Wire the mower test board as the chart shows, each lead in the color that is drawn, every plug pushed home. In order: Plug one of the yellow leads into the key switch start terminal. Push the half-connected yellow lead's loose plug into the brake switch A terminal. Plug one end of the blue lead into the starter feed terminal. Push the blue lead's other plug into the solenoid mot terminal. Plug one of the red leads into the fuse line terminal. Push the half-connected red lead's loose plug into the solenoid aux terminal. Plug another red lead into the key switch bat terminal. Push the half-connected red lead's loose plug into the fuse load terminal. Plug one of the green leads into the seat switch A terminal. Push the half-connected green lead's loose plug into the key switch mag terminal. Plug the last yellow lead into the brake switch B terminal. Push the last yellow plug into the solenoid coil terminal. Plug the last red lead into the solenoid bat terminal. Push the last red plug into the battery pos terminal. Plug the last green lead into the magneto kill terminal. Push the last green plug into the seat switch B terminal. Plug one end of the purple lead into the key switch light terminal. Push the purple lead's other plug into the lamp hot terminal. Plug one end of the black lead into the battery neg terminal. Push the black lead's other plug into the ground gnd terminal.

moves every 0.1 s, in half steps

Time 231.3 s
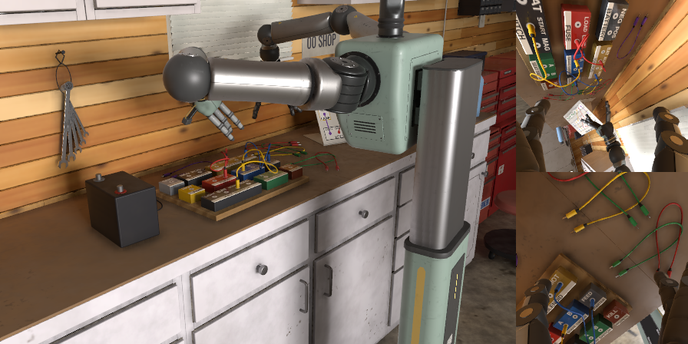C519 R516616745506600502600494504126t500425645i523601631m500574647r477601631e572527709 L463593645511564576424456548126t500576645i523398629m500426647r477398629e460542510

B473441467
B474443468
B475447470
B479454474
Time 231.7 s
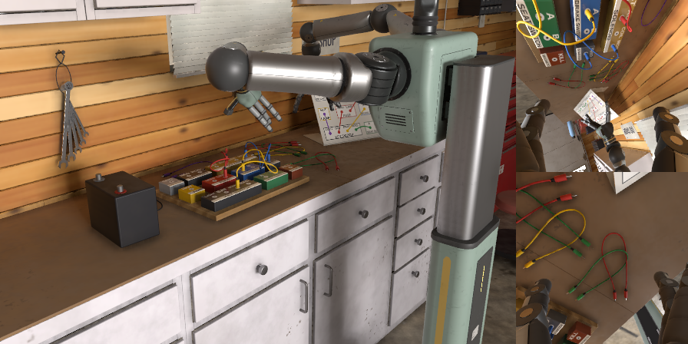C519 R557616764506600501600494495126t500425645i523601631m500574647r477601631e609527722 L494593670518564575429456555126t500576645i523398629m500426647r477398629e479542536

B482461478
B486469483
B491479488
B496489494
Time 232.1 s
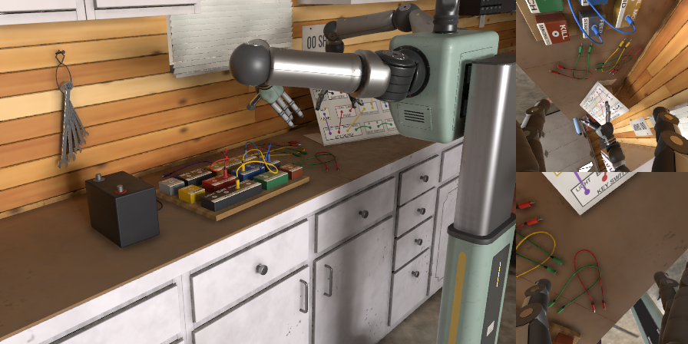C519 R577616772506600501599494490126t500425645i523601631m500574647r477601631e630527728 L510593680521564574432455558126t500576645i523398629m500426647r477398629e490542549

hold
R498498494
hold
L506496498500500500500
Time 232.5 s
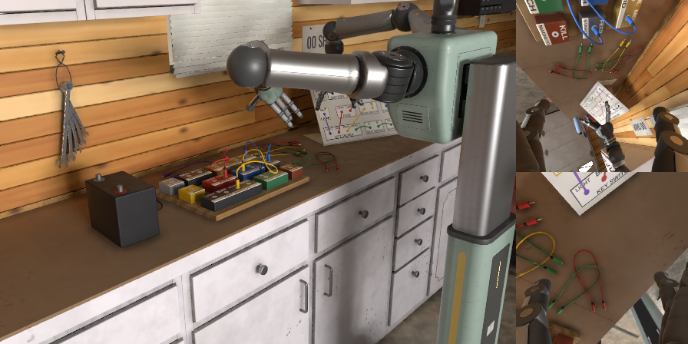C519 R576616771506600501599494490126t500425645i523601631m500574647r477601631e632527729 L509594680522564574432456558126t500576645i523398629m500426647r477398629e491542550

hold
hold
hold
hold
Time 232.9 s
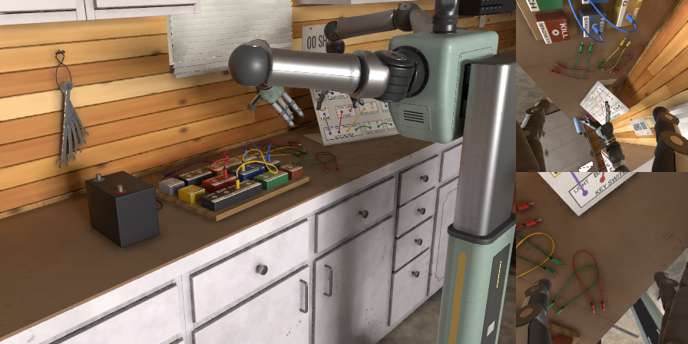C519 R577616772506600501599494490126t500425645i523601631m500574647r477601631e632527729 L510593680522564574432456558126t500576645i523398629m500426647r477398629e491542550

hold
Ri500502498r500502498
R502500495t500504500m500496500
R503502490t500507500m500493500
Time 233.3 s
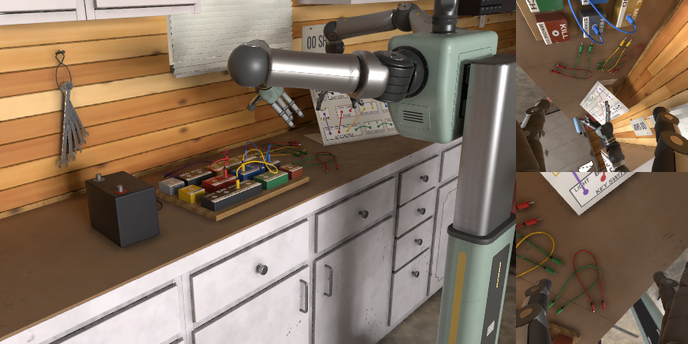C519 R576616771506600501599494490126t500426645i523601631m500573647r477600631e632527729 L510593680522564574432456558126t500576645i523398629m500426647r477398629e491542550

R500506485t500510500i500502498m500490500
R496510480t500511500m500490500
R496514474t500509500m500490500
R495516472499498498500t500508500m500489500
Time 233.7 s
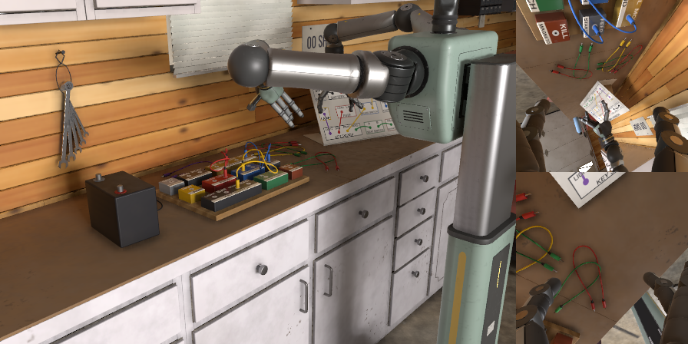C519 R575618767506600501599494490105t500438646i523600631m500560647r477600631e633528729 L510593680522564574432456558126t500576645i523398629m500426647r477398629e491542550

R496518469t500506500m500489500
R493518468t500506499m500489499
R494516470t500506499m500489498
R494516470t500507499m500489493
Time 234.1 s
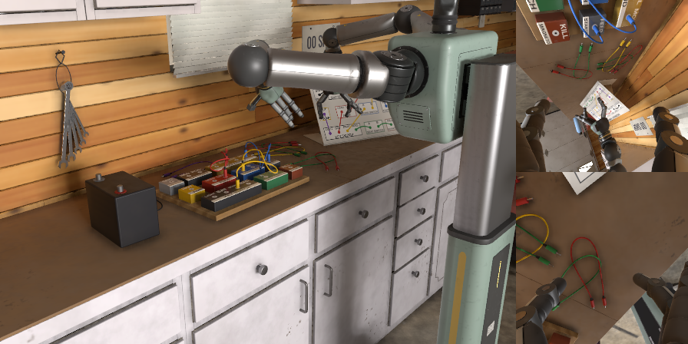C519 R574623761507600501599493491084t500445645i523600631m500547646r477600631e633529730 L510593680522564574432456558126t500576645i523398629m500426647r477398629e491542550

R494516470500498500500t500508500m500489490
R494516470t500509499m500489487
R494516470t500509496m500490490
R496518469499500498500t500509493m500490494
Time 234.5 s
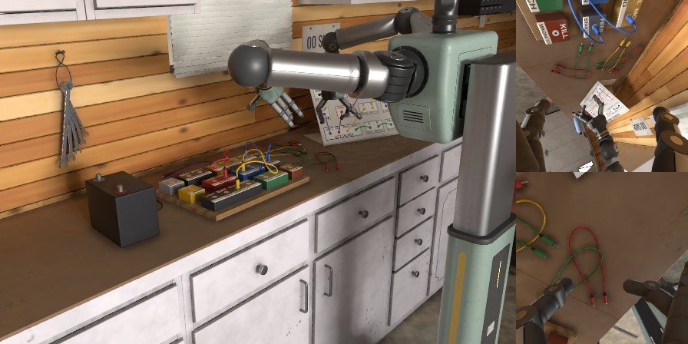C519 R572627755507600501599493492060t500454644i523600631m500532633r477600631e633531730 L510593680522564574432456558126t500576645i523398629m500426647r477398629e491542550

R496518469t500509490m500490498
R494516470500498500500t500509487m500490499
R494516470500498500500t500510490m500495500
R495516472t500509494m500495500
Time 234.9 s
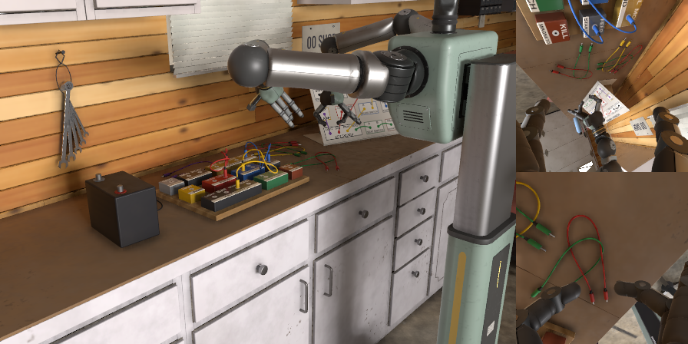C519 R570631748508600501599492493036t500468630i523600631m500521631r477600631e632533730 L510593680522564574432456558126t500576645i523398629m500426647r477398629e491542550

R494516470t500507498
R495516472t500506500
R494516470499498498500t500506501
R494516470t500506501
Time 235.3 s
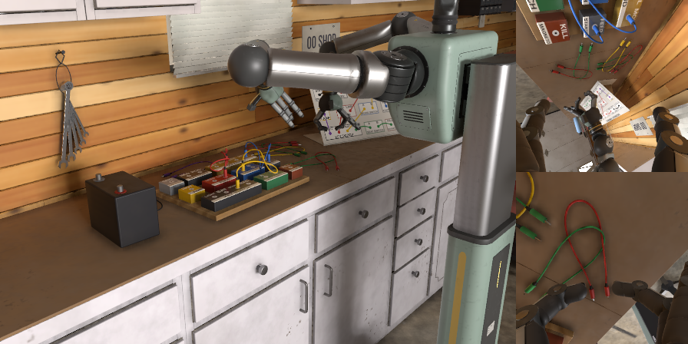C519 R568635741509600500599491494026t500475629i523600631m500519631r477600631e630535730 L510593680522564574432456558126t500576645i523398629m500426647r477398629e491542550

R494516470t500505500
R494518470t500505500
R495518472500498500500t500501498i500502498m500496498r500502498
R495516472t500500499m500499500
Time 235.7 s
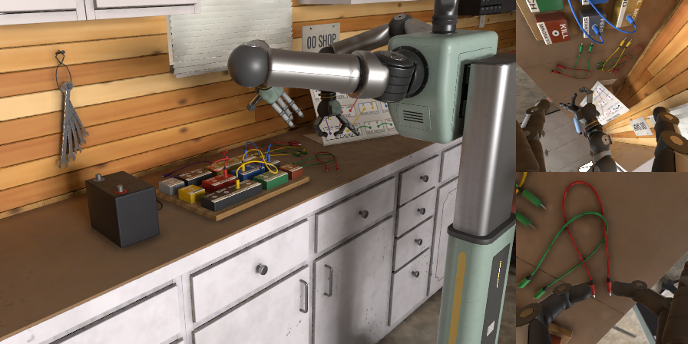C519 R566639735510600500599490494020t500479629i523600632m500517630r477600631e628537730 L510593680522564574432456558126t500576645i523398629m500426647r477398629e491542550

R494516470t500500499m500499499
R494516470t500502501i500504496m500502501r500504497
R495516472500498500500i500504496
R494518470r500503497
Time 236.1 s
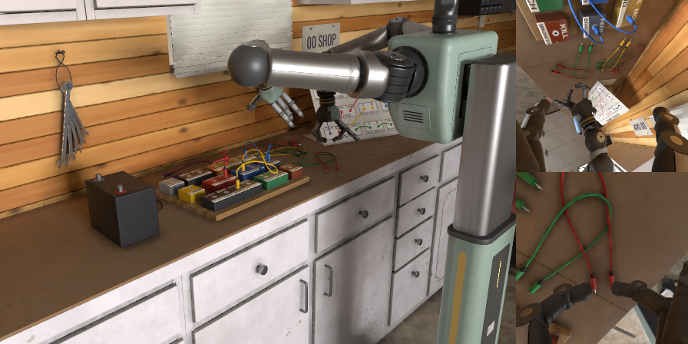C519 R565643729510600500599490495020t500480629i523600632m500518631r477602629e625539729 L510593680522564574432456558126t500576645i523398629m500426647r477398629e491542550

R494518470499500498500t500501500r500501499
R495516472499500498500
R495516472
R495516472
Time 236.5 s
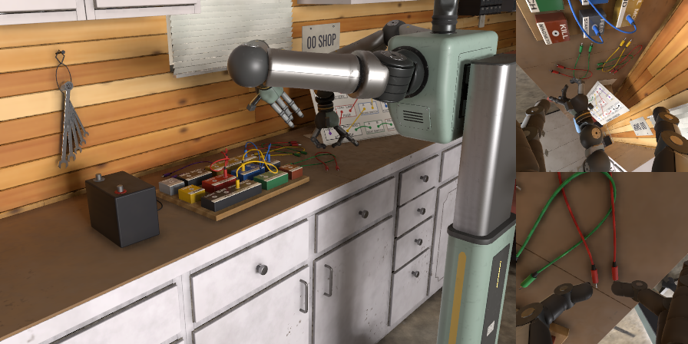C519 R563647722511599500599489495020t500480629i523600632m500518631r477603629e622542728 L510593680522564574432456558126t500576645i523398629m500426647r477398629e491542550

R494516470
R495516472500498500500
R496514474
R497512477
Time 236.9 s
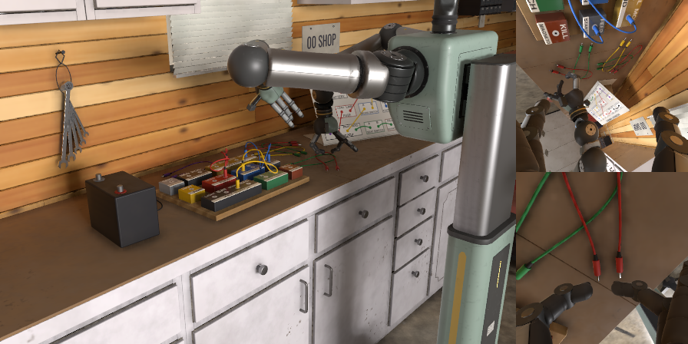C519 R561650717511599500599489496020t500480629i523600632m500518631r477603629e619544727 L510593680522564574432456558126t500576645i523398629m500426647r477398629e491542550

R500508483
R501504491
R502502495
hold
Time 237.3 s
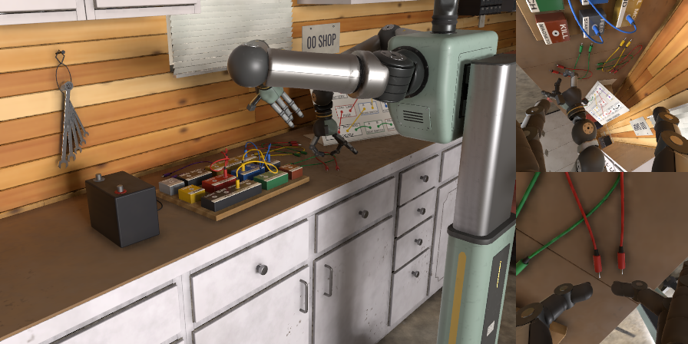C519 R561652715511599500599489496020t500480629i523600632m500518631r477603629e618545726 L510593680522564574432456558126t500576645i523398629m500426647r477398629e491542550

hold
R503498501
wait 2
R503498501
R503498503e494494496
hold
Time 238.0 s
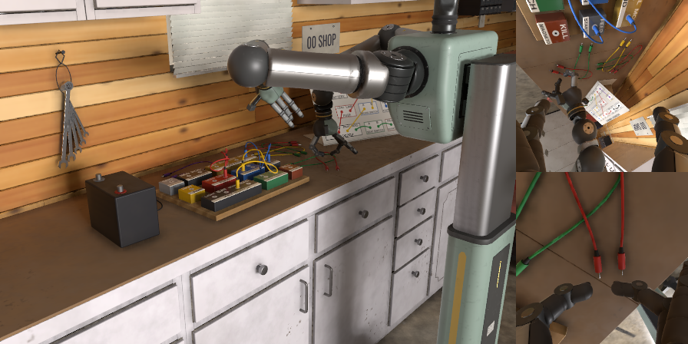C519 R561652715511599500599489496020t500480629i523600632m500518631r477603629e618545726 L510593680522564574432456558126t500576645i523398629m500426647r477398629e491542550

hold
hold
R504506498
R504516498500498500500
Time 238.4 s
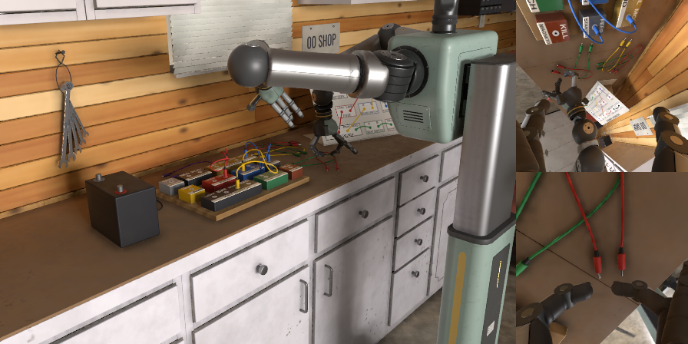C519 R561652715511599500599489496020t500480629i523600632m500518631r477603629e617545726 L510593680522564574432456558126t500576645i523398629m500426647r477398629e491542550

R503528497
R505538496
R505542496500498500500
R503542497
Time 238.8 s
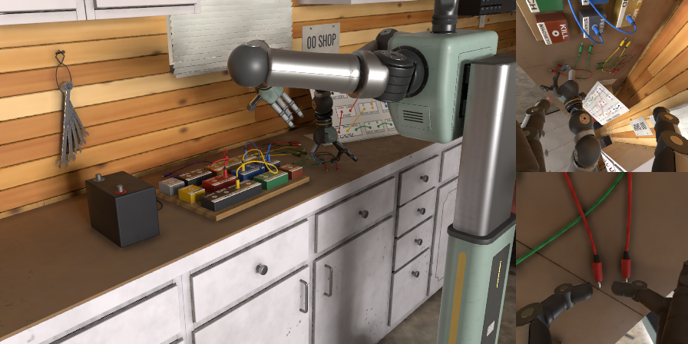C519 R561660715511599500599489498020t500480629i523600632m500518631r477603629e616550725 L510593680522564574432456558126t500576645i523398629m500426647r477398629e491542550

R503534497
R504522498t500502500i500503497m500498500
R504512498t500502499m500497499r500499501
R504506500t500504498i500501499m500493497r500496504
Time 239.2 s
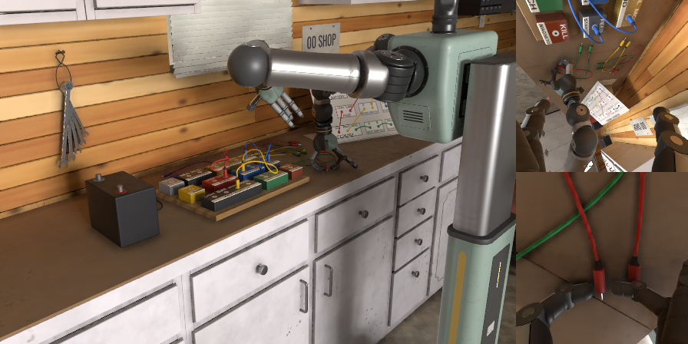C519 R561666714511599500599489498018t500481629i523599632m500517631r477603629e614553725 L510593680522564574432456558126t500576645i523398629m500426647r477398629e491542550

Rt500505497i500497502m500491495r500494505
R504504500t500508496i500495504m500488494r500494505
Rt500508496i500495504m500490495r500494505
Rt500507497i500497502m500492497r500494505
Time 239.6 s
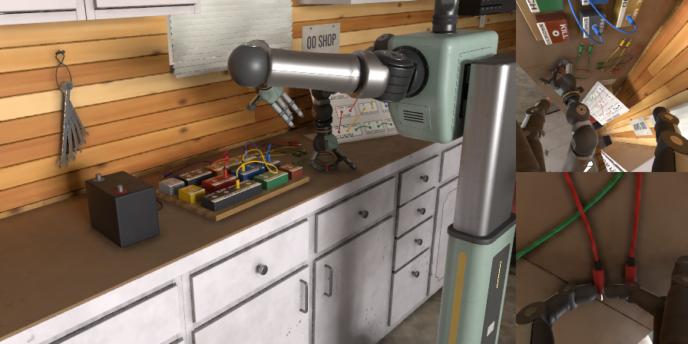C519 R561666714512599500599488498007t500485627i523592638m500510626r477597634e614553724 L510593680522564574432456558126t500576645i523398629m500426647r477398629e491542550

Rt500507497i500498502m500491497r500493505
Rt500507497i500498501m500490497
Rt500508497i500498502m500489496
Rt500508496m500488495r500496503
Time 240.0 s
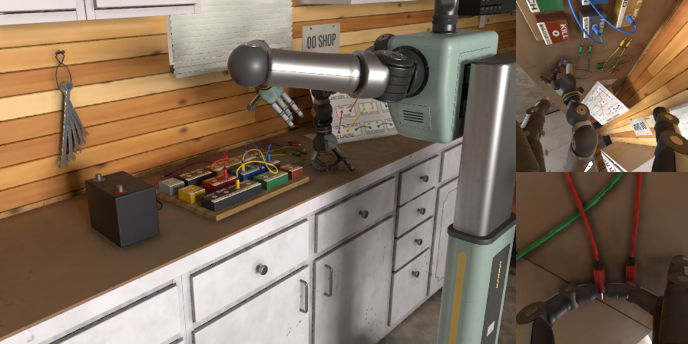C519 R561666714512599500599488498006t500486628i523588641m500510628r477590639e614553724 L510593680522564574432456558126t500576645i523398629m500426647r477398629e491542550

Rr500495503
hold
Rt500508496i500498501m500488493r500499500
R504504500r500499500
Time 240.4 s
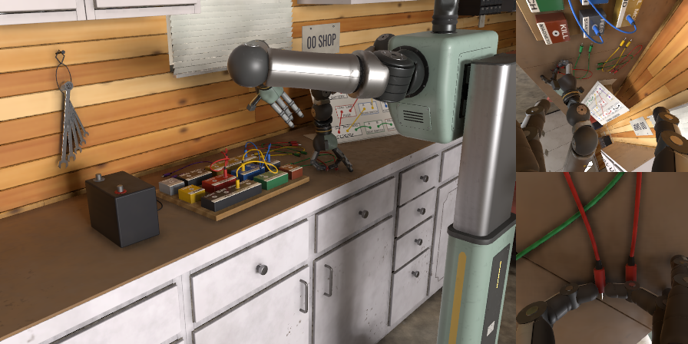C519 R561666714512599500599488498006t500487628i523587641m500510628r477585642e614553724 L510593680522564574432456558126t500576645i523398629m500426647r477398629e491542550

R504496500i500497502r500498501
R504486500i500497501r500496502
R504466500497504503500t500508496m500486493r500496502
R504448500494510507500
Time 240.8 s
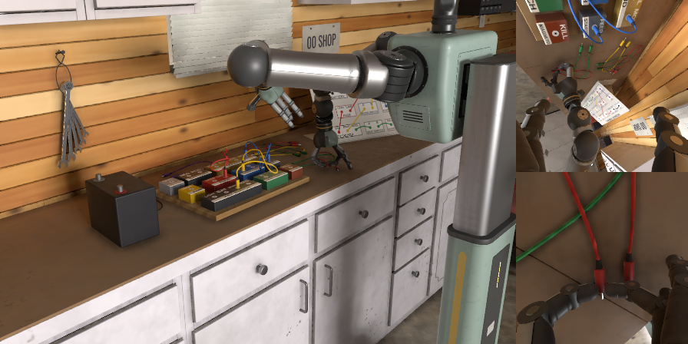C519 R561661714510599499599490496006t500487628i523583643m500510629r477581644e616551725 L509593680522564574432456558126t500576645i523398629m500426647r477398629e491542550

R507432501489522511500i500496502m500486492r500497501
R510420503482534514500
R509414507473546519500t500509495i500495502r500497501
R511416511466556523500
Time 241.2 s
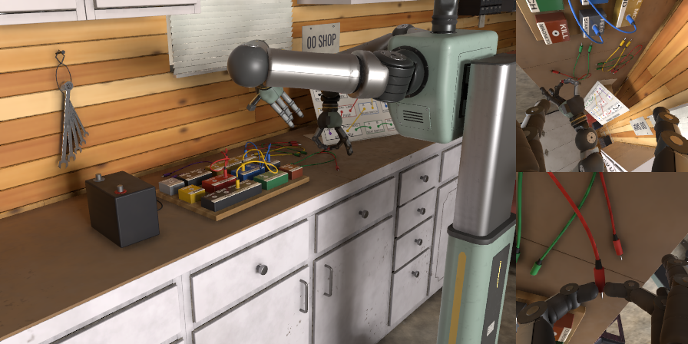C519 R562644715495598482595499468005t500487629i523579645m500510629r477578645e632546732 L510593680522564574432456558126t500576645i523398629m500426647r477398629e491542550

R513416510459562521500
R512418508457564517500e610508520
R512418508453564513500e599510509
R509416507451564507500
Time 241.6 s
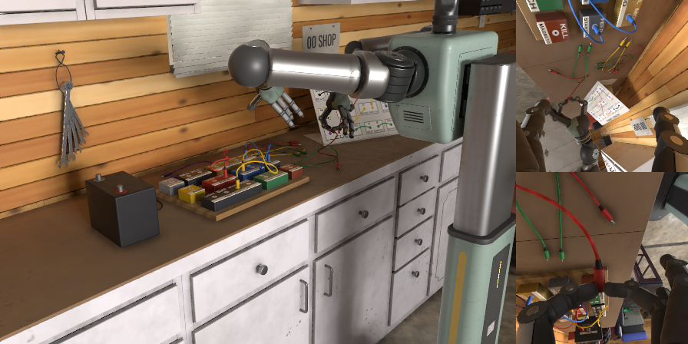C519 R564626716470587460569491428005t500487629i523578645m500510629r477578645e657547737 L510593680522564574432456558126t500576645i523398629m500426647r477398629e491542550

R509418507448562500500
R509420507446560496500
R509424507445556492500
R509422507443554489500
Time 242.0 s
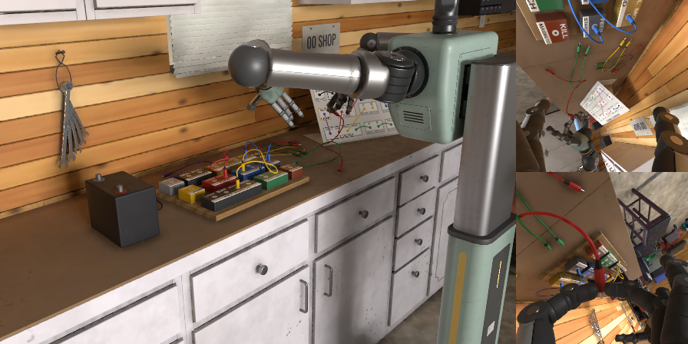C519 R565610718454572448536462415005t500487629i523578645m500510629r477578645e673551737 L510593680522564574432456558126t500576645i523398629m500426647r477398629e491542550

R509424507441552483500
R509426505440550481500
R509428505439548477500
R509430505438546476500m500486490
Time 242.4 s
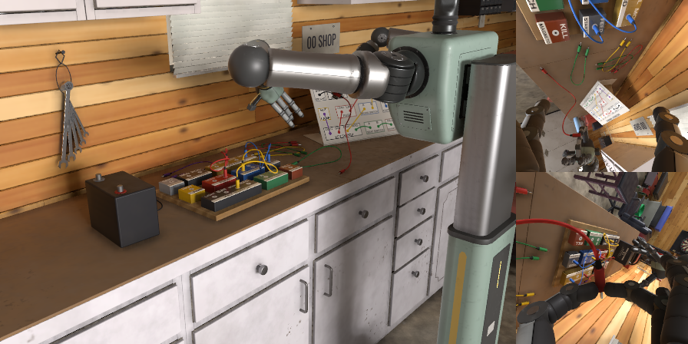C519 R566592720440553440493421439005t500487629i523578645m500510629r477578645e682555735 L510593680522564574432456558126t500576645i523398629m500426647r477398629e491542550

R509434505437544474500e532510493
R509436505435540473500e529508491
R508438503435536473500
R508442503433534473500
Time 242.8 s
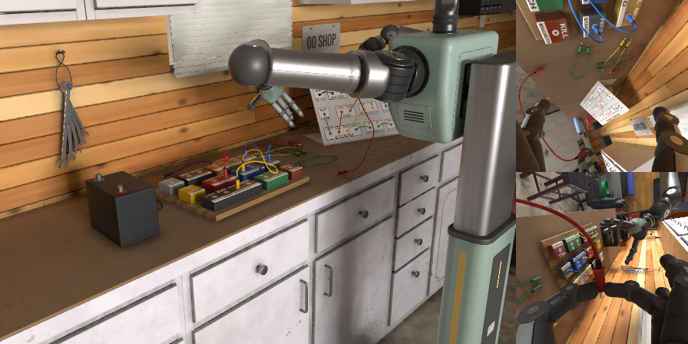C519 R567577721431536437462408488005t500487629i523578645m500510629r477578645e689557732 L510593680522564574432456558126t500576645i523398629m500426647r477398629e491542550

R509446505430532472500
R509450505431530474500
R511454506430528477500
R516462513434524482500
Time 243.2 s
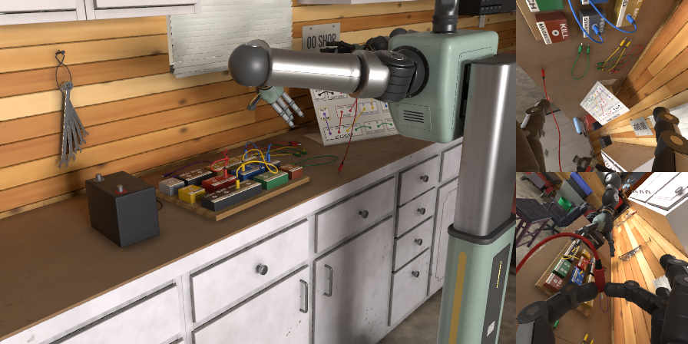C519 R569567723423518439449425543005t500487629i523578645m500510629r477578645e697561729 L510593680522564574432456558126t500576645i523398629m500426647r477398629e491542550

R525472524447522487500
R536480539460522492500
R549488556477524496500
R558494569488524498500
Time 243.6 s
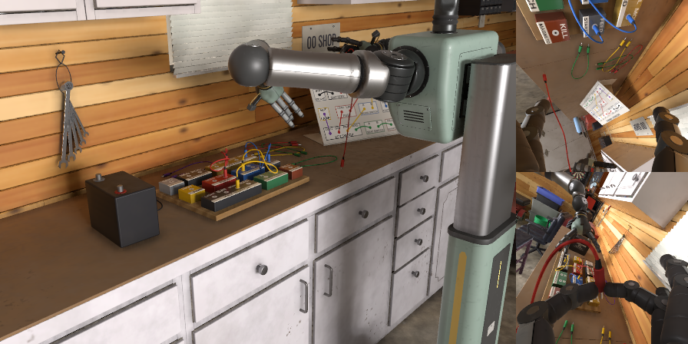C519 R577563734413509451455442568005t500487629i523578645m500510629r477578645e707560723 L510593680522564574432456558126t500576645i523398629m500426647r477398629e491542550

R563496576496522500500
R567498579498524501500
R567498579500524500500
R564498578500524500500
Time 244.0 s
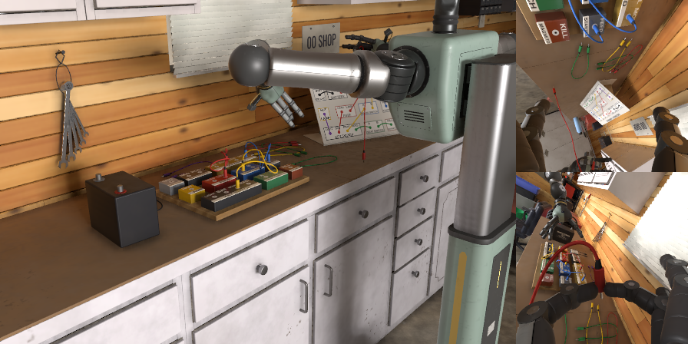C519 R590563750407508465466443575005t500487629i523578645m500510629r477578645e717553716 L510593680522564574432456558126t500576645i523398629m500426647r477398629e491542550

R564498578501524502500
R564498578501522502500
R558498567500520500500
R548498558500518500500
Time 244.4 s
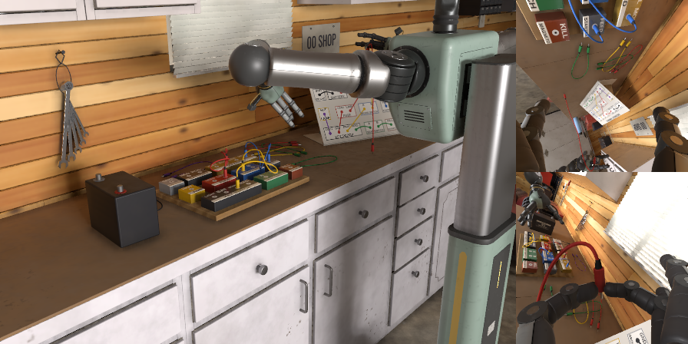C519 R603563767402508481480443580005t500487629i523578645m500510629r477578645e722549712 L510593680522564574432456558126t500576645i523398629m500426647r477398629e491542550

R534498542500514500500t500508496m500486489
R521498524500508500500
R510498509500504500500
hold
